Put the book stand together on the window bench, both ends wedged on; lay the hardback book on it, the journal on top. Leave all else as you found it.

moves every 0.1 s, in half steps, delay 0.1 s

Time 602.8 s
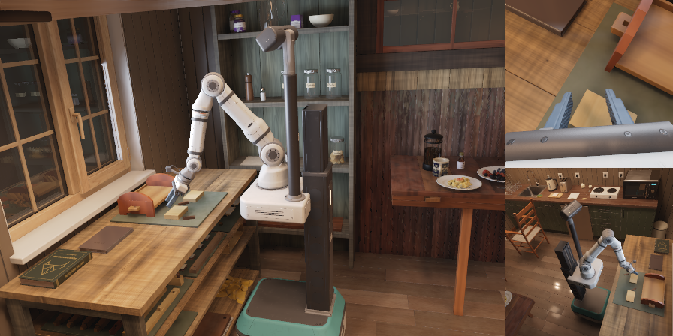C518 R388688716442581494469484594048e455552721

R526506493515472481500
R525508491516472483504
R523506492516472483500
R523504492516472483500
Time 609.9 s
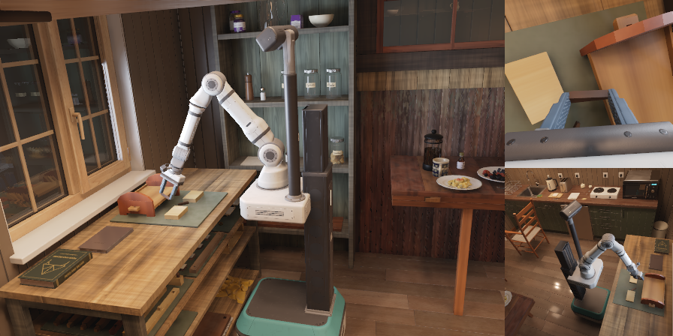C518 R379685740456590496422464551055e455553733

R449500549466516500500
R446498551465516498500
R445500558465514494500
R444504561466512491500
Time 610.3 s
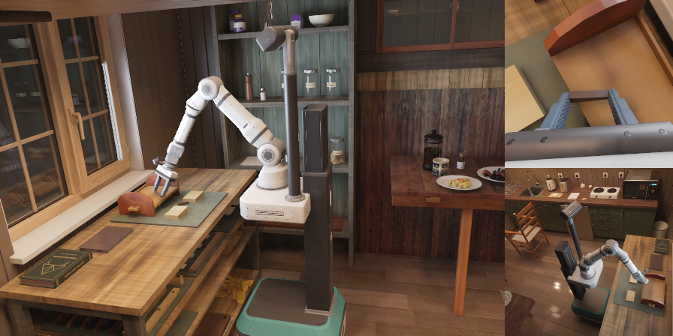C518 R366685753456586476429483568055e448562747

R451508557472508490500
R459512546481506490500
R476518528489504492500
R492524511496502497513
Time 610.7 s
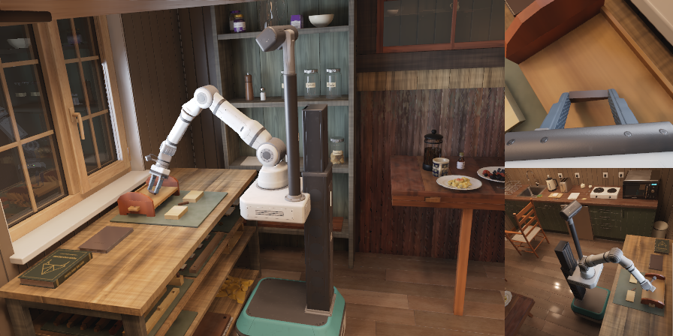C518 R358688763462585464431500573055e441573756

R499516503
hold
hold
R499496498
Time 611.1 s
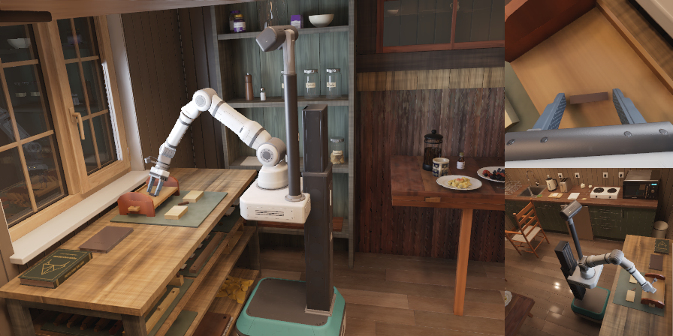C518 R358690764461585464432500573068e440574757

R501476497501498502500
R502454499506496503492
R502454499516490510500
R501468497524484515486
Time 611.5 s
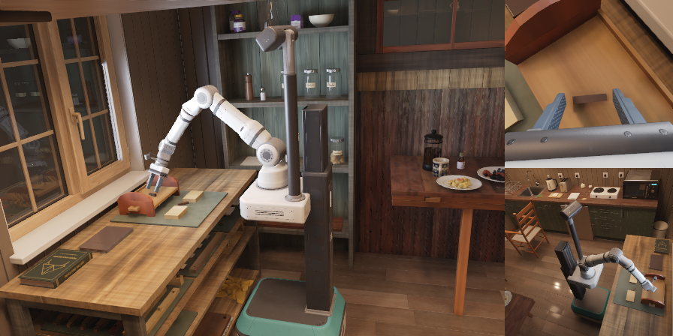C518 R358683763459585468429493570065e444569754

R500478496527482517500
R500478496529482516492
R501480497530482514500
R501484497532482513497
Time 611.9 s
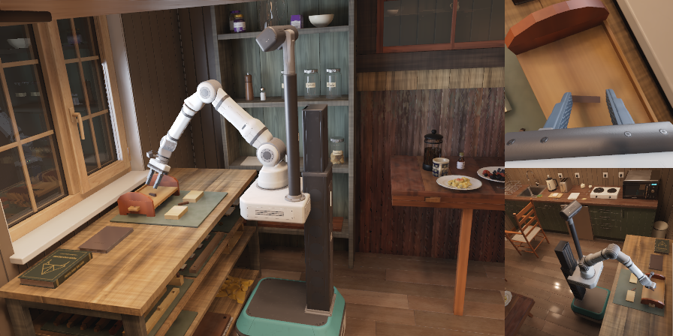C518 R358679763453586478423473559048e447564751

R503490496531482511500
R503492496531482508500
R501494497531480508500
R503498496532480506496
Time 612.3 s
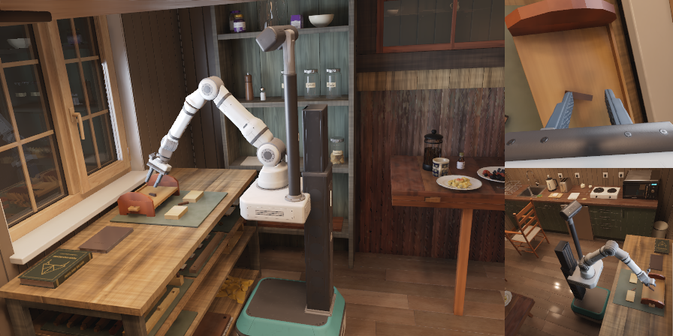C518 R358677762448585493419454536045e450559745

R503500496532482506500
R504498495531480504500
R505500497532480501500
R503500496532480501496
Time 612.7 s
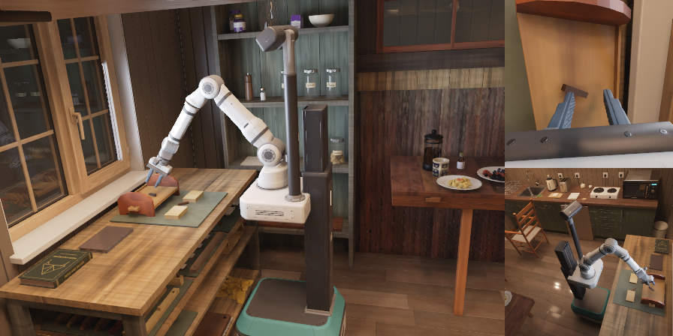C518 R359677761446584506417446511041e451558741

R501500497532482501500
R503500496534482500500
R504500498533482498500
R504502498532482497500
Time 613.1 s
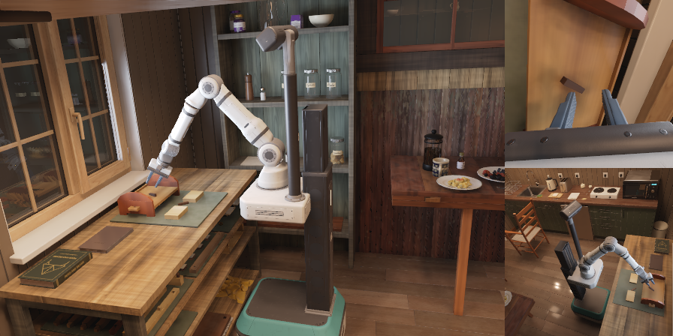C518 R359677760444581517417445489037e450557738

R502504499533482494500
R502504499533482494500
R503504501532484492500
R503506501534484491500
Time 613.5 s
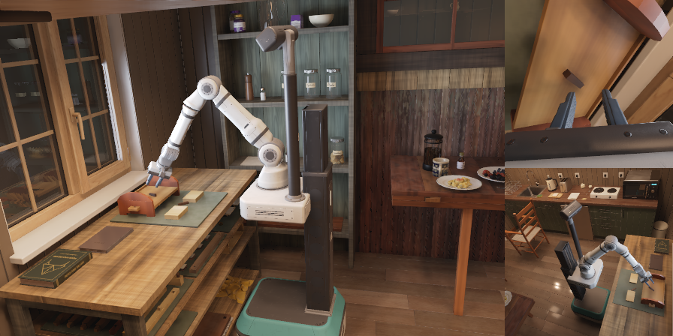C518 R360677760444577531418456463037e449558733

R503506501534484491500
R502504499533484490500
R503504501533484490500
R501504502532486488500
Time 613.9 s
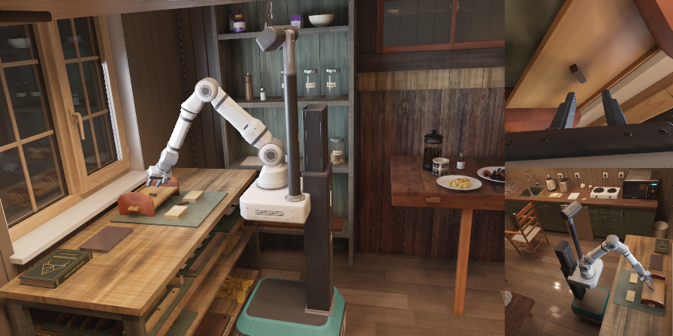C518 R360679760445572543421474444037e446560730

R500504500532486488500
R502504499532486488500
R503504501527488488500
R503502501519492490500
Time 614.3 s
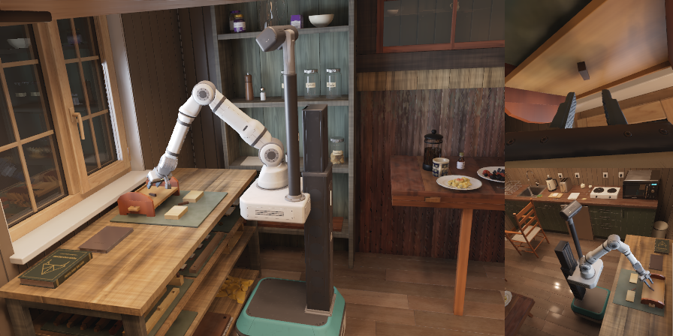C518 R361680760447566554426495433037e443563726

R500500500511496494500
hold
hold
hold
R503520501500498500493
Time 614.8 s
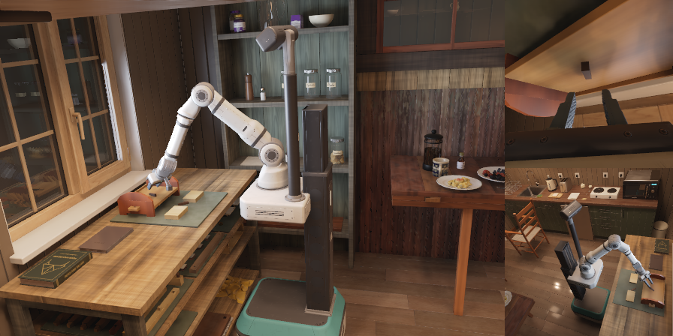C518 R361680760448564556427500432037e442564726

R503538501500494500491
R501542502
R501534502501496502500
R503526501
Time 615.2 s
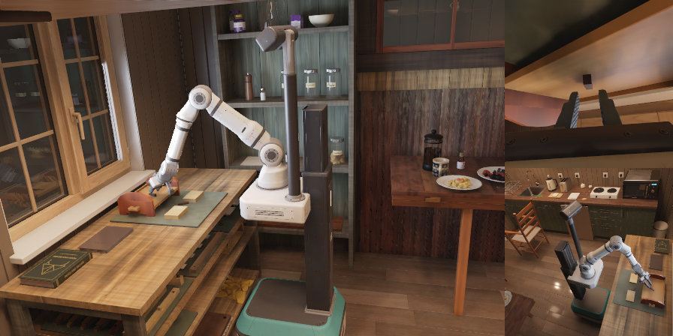C518 R361687761446564554429500430028e437568726

R500520500
R500512500
hold
hold
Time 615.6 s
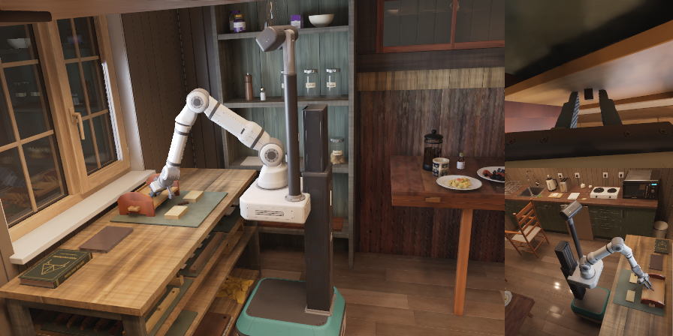C518 R361691761445564554430500429028e436570727

R500498500500500500472
hold
hold
hold
